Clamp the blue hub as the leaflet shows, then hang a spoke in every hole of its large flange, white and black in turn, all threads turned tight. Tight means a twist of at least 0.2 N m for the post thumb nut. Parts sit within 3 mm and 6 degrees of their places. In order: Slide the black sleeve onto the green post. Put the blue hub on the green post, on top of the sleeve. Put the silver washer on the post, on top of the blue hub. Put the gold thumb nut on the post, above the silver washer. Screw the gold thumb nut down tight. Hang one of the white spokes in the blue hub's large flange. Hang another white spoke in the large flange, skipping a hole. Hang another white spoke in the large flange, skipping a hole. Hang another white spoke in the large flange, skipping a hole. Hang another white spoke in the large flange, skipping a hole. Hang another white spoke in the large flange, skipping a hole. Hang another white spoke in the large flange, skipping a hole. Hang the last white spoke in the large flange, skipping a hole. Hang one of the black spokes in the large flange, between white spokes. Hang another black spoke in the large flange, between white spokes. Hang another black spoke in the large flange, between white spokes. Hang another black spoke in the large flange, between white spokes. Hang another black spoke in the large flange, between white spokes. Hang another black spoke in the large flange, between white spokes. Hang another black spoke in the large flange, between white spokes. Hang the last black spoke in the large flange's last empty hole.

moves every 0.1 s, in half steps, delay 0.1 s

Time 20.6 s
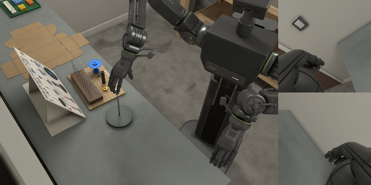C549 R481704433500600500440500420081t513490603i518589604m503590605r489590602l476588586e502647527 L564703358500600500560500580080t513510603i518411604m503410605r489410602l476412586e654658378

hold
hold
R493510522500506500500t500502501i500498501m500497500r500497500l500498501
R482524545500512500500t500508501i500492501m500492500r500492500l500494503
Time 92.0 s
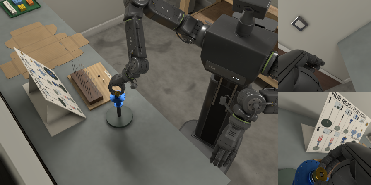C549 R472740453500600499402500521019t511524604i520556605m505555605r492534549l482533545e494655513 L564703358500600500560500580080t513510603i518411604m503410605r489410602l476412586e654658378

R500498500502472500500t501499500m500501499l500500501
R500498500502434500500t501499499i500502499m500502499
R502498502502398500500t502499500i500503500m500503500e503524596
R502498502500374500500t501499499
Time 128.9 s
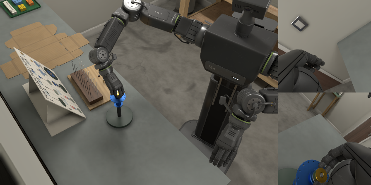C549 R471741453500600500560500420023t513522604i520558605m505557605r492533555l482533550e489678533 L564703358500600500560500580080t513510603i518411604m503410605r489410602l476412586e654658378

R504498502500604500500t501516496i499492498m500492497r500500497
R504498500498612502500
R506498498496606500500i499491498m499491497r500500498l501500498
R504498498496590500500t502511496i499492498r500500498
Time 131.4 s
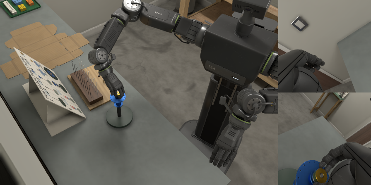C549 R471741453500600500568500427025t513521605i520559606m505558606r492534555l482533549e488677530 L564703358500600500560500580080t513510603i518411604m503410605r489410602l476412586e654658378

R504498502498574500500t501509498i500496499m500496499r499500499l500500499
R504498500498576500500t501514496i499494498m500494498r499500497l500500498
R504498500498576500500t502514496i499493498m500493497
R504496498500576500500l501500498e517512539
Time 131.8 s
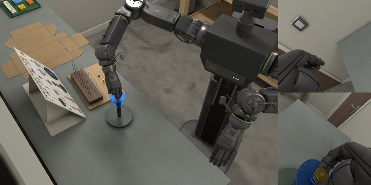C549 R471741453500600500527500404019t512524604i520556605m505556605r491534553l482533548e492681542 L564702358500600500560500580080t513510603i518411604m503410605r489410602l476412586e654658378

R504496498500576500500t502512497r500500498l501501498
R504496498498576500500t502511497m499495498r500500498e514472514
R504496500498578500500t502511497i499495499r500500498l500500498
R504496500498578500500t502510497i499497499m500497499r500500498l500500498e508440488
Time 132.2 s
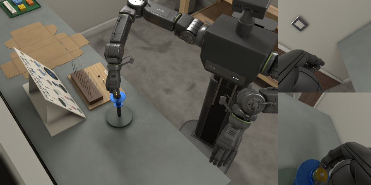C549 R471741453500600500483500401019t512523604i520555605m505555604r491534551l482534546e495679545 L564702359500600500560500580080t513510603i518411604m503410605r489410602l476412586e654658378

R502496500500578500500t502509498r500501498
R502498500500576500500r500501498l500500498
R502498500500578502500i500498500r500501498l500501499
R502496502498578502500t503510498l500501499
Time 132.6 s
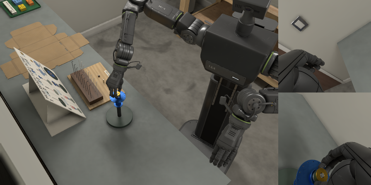C549 R471741453501600501446501416020t512523604i519555605m505555605r492535549l482534544e495673543 L564703358500600500560500580080t513510603i518411604m503410605r489410602l476412586e654658378

R500496502498578502500i500497500r500501499
R500498500498578500500t502508498
R500498500500578500500t502504499i499499500m499498500
R502498500500576500500r500500501l501499501
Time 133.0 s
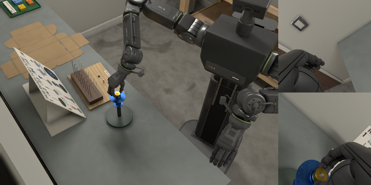C549 R471741453500600500415500448020t512523604i520555605m506556605r492535547l482535543e493670537 L564702358500600500560500580080t513510603i518411604m503410605r489410602l476412586e654658378

R502498500500568500500t502503500i500499500m500499500l500499501
R504498500500546502500t501501500i501499500m501501500r500499500l500501500
Rt501500500i501500500m501502500r500500499l500501499
R502498500t500499500i500502500m500502500
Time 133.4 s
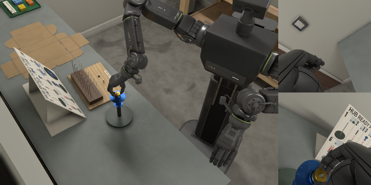C549 R471741453500600500401500484021t512522605i520556606m505555605r492535548l482535544e492664526 L564703358500600500560500580080t513510603i518411604m503410605r489410602l476412586e654658378

Rt500498500i500503500m500503500
Rt500498500i500503500m500503500
Rt501497500i500503500
Ri500503500r500500501l500499501
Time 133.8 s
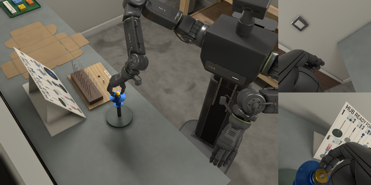C549 R471741453499600500401499488027t512519605i521559606m506559605r492535547l482535543e492663524 L564703358500600500560500580080t513510603i518411604m503410605r489410602l476412586e654658378

Rm500501500r500499503l500500502
Rl500498504
Rr500499506l500499502
Ri499500500l501499504
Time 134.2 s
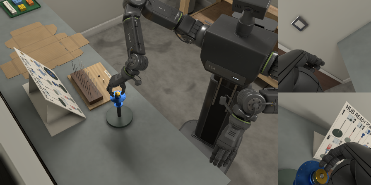C549 R471741453499600500401500488030t512518605i521561606m506560605r492534550l482534546e492663524 L564703358500600500560500580080t513510603i518411604m503410605r489410602l476412586e654658378

hold
Rr500500502l501499503
Rl500500501
Rl500500501
Rl500500501
R502498502500498500500
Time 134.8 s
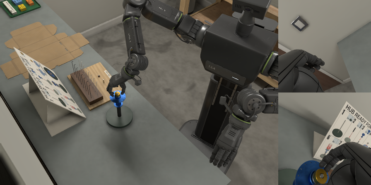C549 R471741453500600500401500488030t512518605i520561606m506560605r492534555l482533549e492663524 L564703358500600500560500580080t513510603i518411604m503410605r489410602l476412586e654658378

R502498502500492500500
R502500502500476500500
R502500502500458500500
R502498502500450500500
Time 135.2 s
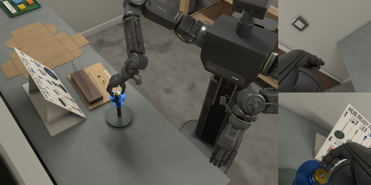C549 R471741453500600500403500476030t512518605i520561606m506560605r492534555l482533550e492665528 L564703358500600500560500580080t513510603i518411604m503410605r489410602l476412586e654658378

R504498502498452500500t500502500i500498500m500499500
R504498502498466500500t500506500i500494500m500495500
Ri500494500
Rt500506500i500494500m500495500
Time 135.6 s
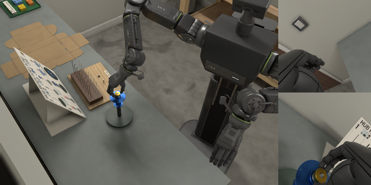C549 R471741453500600500410500456024t512521605i520558606m506557605r492534555l482533550e492669534 L564702358500600500560500580080t513510603i518411604m503410605r489410602l476412586e654658378

R502498500500498500500t500503500i500499500m499500500
Rt501508498i500495499m500497499
Rt502517494i499491497m500492497r500500498l500500498
Rt503525490i498486495m500488495
Rr500500497l501500498
R502498502500520500500t503525490i498486495m499488495l501501498
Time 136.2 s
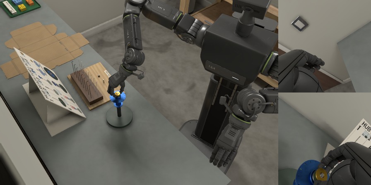C549 R471741453500600500411500455018t512524604i520554605m506555605r492534554l482533548e493669535 L564703358500600500560500580080t513510603i518411604m503410605r489410602l476412586e654658378

R502498502500546500500r500500498
R502498500500568500500r500500498l500500498e497448420
R502498500500580500500e506428394
R502498500500584500500r500500498l500500498e516422382
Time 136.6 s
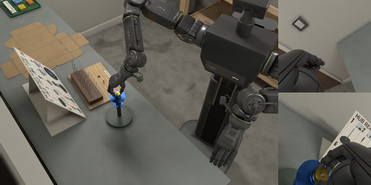C549 R472741453500600500402500479017t511525604i521554605m505554605r492534551l482533546e492662525 L564703358500600500560500580080t513510603i518411604m503410605r489410602l476412586e654658378

R502498502500584502500
R502498502502564502500t507525490r500500498l500500498
R502498502502538500500t509523491i497487496r500501498l500501498
Rt510517495i497490497m500492497
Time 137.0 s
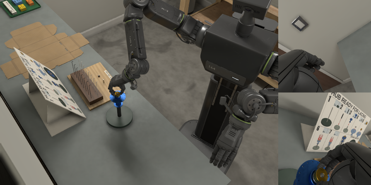C549 R472741453500600500403500523016t507526604i521554605m505554605r492534549l482534544e494655511 L564703358500600500560500580080t513510603i518411604m503410605r489410602l476412586e654658378

Rt511519494m500491497
Rt511522492i497488496m500490496r499501499
Rt510525490i497486495m500489495l500501500
Rt507517495i498491497m500493497
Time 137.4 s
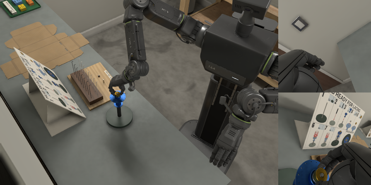C549 R472741453500600500404500526016t509525604i520554605m506554605r491535547l482535543e494655510 L564702358500600500560500580080t513510603i518411604m503410605r489410602l476412586e654658378

Rt501504499i500498499m500498499r501500500l500499500
Rt500499500i500501500m499501500l500499500
Rt500498500i500501500m499501500
Rt501498500i500502500m500502500
R502498502t501498500i500502500m500502500
Rt502494500i500506500m500506500r499499501l500500501
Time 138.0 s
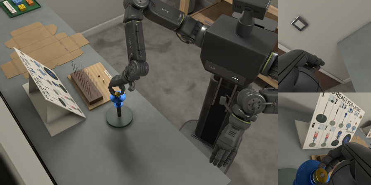C549 R471741453500600500404500526022t509522604i520556605m505556605r492535548l482534543e494655510 L564703358500600500560500580080t513510603i518411604m503410605r489410602l476412586e654658378

Rt502495500i500504500l501498502
Rt502497500m500503500r500499505l501499504
Rt502499500
Rr500500503l500500502
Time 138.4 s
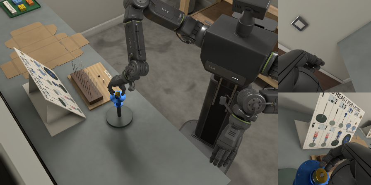C549 R471741453500600500404500526031t511517604i520561605m505561605r492534551l482533546e494655510 L564703358500600500560500580080t513510603i518411604m503410605r489410602l476412586e654658378

Rr500500502l500500501
Rl500500501
Rr500500502l500500501
Rl500500501
Rr500500502l500500501
Rl500500501
R502498502500496502500l500500501
R502498502500490502500l500500501
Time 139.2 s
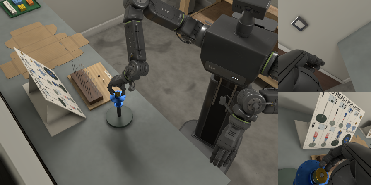C549 R471741453500600500404500526031t512517604i520561605m505561605r492534555l482533549e494655510 L564703358500600500560500580080t513510603i518411604m503410605r489410602l476412586e654658378

R502498502500468500500
R502498502500444500500
R502498500498424500500
R502498502498412500500e501522584
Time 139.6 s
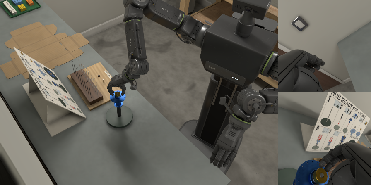C549 R471741453500600500400500506031t512517604i520561605m505561605r492534556l482533550e494656518 L564703358500600500560500580080t513510603i518411604m503410605r489410602l476412586e654658378

R502498502500416500500
R502498502500430502500t501501500i500498500m500499500
R502500500500454502500t501505500i500495500m500495500
R502500500500476500500i500495500
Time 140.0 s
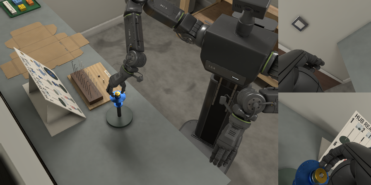C549 R471741453500600500408500461030t512518604i520560605m505561605r492534556l482533550e495660530 L564702358500600500560500580080t513510603i518411604m503410605r489410602l476412586e654658378

R502498500t500504500i500494500m500495500
Rt500499500i500494500m500495500
Ri500494500m500495500
Ri499499499m500498500
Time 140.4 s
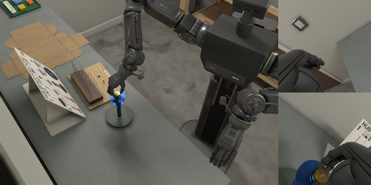C549 R471741453500600500411500454022t513520604i521554606m505555605r492534556l482533550e495660531 L564703358500600500560500580080t513510603i518411604m503410605r489410602l476412586e654658378

Rt500508498i499495498m500497498r500500499
Rt501518496i498491497m500494497r500500498l501500498
Rt502526491i498486495m499489495r500500497
hold
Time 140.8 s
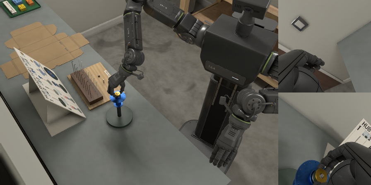C549 R471741453500600500411500455019t513522604i520553605m505553605r492534554l482533549e495660531 L564703358500600500560500580080t513510603i518411604m503410605r489410602l476412586e654658378

R502498500498520500500t503523492i497485495m500488495r500500498l500500498
R502498500498546500500t503516496i497489497m500492497r499500498
R502498500500568500500r499500498l500500498
R502498502500580500500t505517495r500500498l501501498
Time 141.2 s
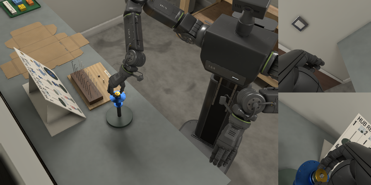C549 R471741453500600499405500468018t511522604i520552606m505553605r492534552l482533546e494660528 L564702358500600500560500580080t513510603i518411604m503410605r489410602l476412586e654658378

R504498504502584500500t505519494i498489496m500490496r500500498
R504498504500584500500t505520493r500501498l500501498
R504498504500564502500t505519494r500501498
R504498504500538502500t506521493m499488495
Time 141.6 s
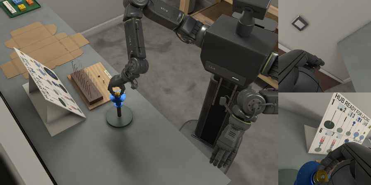C549 R471741452500600500402500519017t510523604i520551605m506554605r492534549l482534544e494656513 L564703358500600500560500580080t513510603i518411604m503410605r489410602l476412586e654658378

Rt507523492i498488496m498486494r500501499l500501499
Rr500501499
Rt508524491
Rr500501499
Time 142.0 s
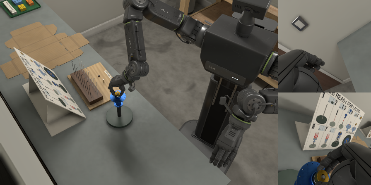C549 R471741452499600500403499526016t510523604i520550605m504555605r492536547l482535543e494655511 L564703358500600500560500580080t513510603i518411604m503410605r489410602l476412586e655658378

Rt506516495i499493497m500490496
Rt501504499i500498499m500498499
Rt500499500i500501500m500501500r500499501
Rt499498500i499501500m500501500
Rt500498500i499501500m500501500
Rt500497500i499501500m500502500
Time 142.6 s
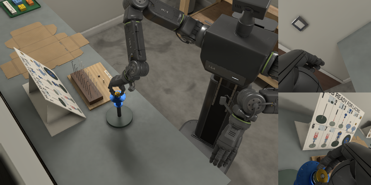C549 R471741453499600500404499526021t510521604i521553606m504557606r492535548l482535543e494655511 L564703358500600500560500580080t513510603i518411604m503410605r489410602l476412586e655658378

Rt501494500i500507499m500506499r500500502l500499501
Rt502497500i499509499m501505499r500500503l501498503
Ri499509499m501502500r500499503l500498504
Ri499503500r500500502
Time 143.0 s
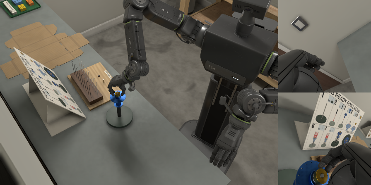C549 R471741453499600500404500526031t511517604i520559605m504561605r492535550l482534544e494655511 L564703358500600500560500580080t513510603i518411604m503410605r489410602l476412586e654658378

Rt501500500i500499500r500500502
Rl500500501
Rr500500502l500500501
Rl500500501
Rr500499503l501500502
Rl501500502
hold
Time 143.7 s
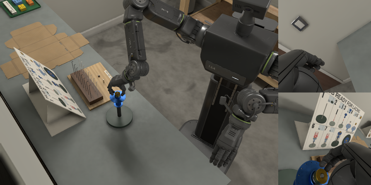C549 R471741453499600500403500526031t512517604i520561605m505561605r492533556l482533550e494655511 L564703358500600500560500580080t513510603i518411604m503410605r489410602l476412586e654658378

R502498502500496500500l500500501
R502498502500490500500
R502500502500470500500
R502500502500444500500
R502500504500424500500e502514572
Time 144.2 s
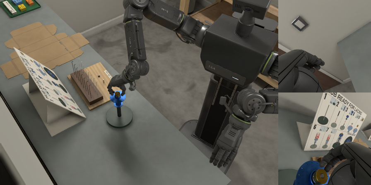C549 R471741453500600500401500516031t512517604i520561605m505561605r492533556l482533550e494656515 L564703358500600500560500580080t513510603i518411604m503410605r489410602l476412586e654658378

R502498504500412500500
R502498504500416500500
R502498502500430500500m500498500
R504500500500454500500t500504501i500496501m500495500
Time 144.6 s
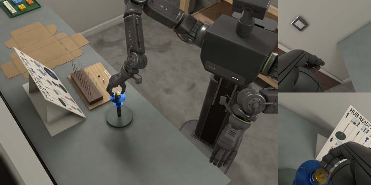C549 R471741453500600500403500474031t512517604i520561605m505561605r492533556l482533550e494659526 L564702358500600500560500580080t513510603i518411604m503410605r489410602l476412586e654658378

R504500500500476502500m500495500
R502498500t500504500i500495500m500495500
Rt500506500i500493500m500494500
Ri500493500m500494500
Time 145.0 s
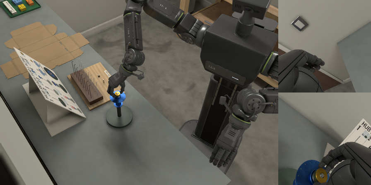C549 R471741453499600500411500454022t512521605i520556606m505555606r492533556l482533550e494661531 L564703358500600500560500580080t513510603i518411604m503410605r489410602l476412586e654658378

Rt500501499i500497499m500498499
Rt501511497i499495498m500495497r500500499l500500499
Rt502521493i498490496m500491495r500500497l500500498
Rt502519494i498491497
Ri498490497r500500497l501500498
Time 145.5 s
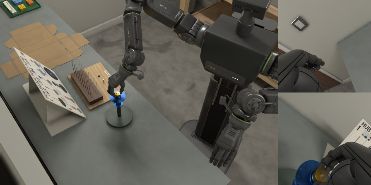C549 R471741453499600500411500455018t512523604i520554605m505553605r492533554l482533549e494661531 L564703358500600500560500580080t513510603i518411604m503410605r489410602l476412586e654658378

R504498500500520500500r500500498l501500498
R504498500500546500500t502518494m499491497r500500498
R504498500500568500500t502519494r500500498l500500498
R502498500500580500500
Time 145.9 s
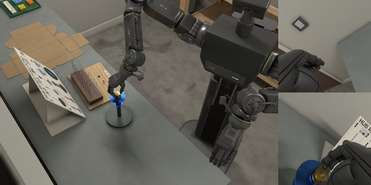C549 R471741453500600500405500469017t511524604i520554605m505553605r492533551l483533547e494660526 L564702358500600500560500580080t513510603i518411604m503410605r489410602l476412586e654658378

R502498502500584500500t505519494i499490497m500490496r499500498l500500498e499472412
R502498502500584500500t508520494r499500498e505470408
R504498502500564500500t510522493i498490497m499488495r500501498l500501498
R504496500500538500500t512524491i497489496m499487494
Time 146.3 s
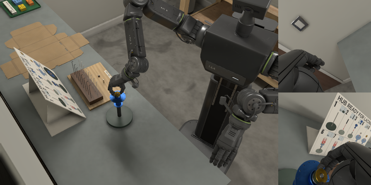C549 R471741453500600500401500516016t506524604i521552605m506553606r492533549l482533544e494655512 L564703358500600500560500580080t513510603i518411604m503410605r489410602l476412586e654658378

Rt513525491r500501499
Rt514524491r499501499l500501499
Rt515524491m498486494
hold
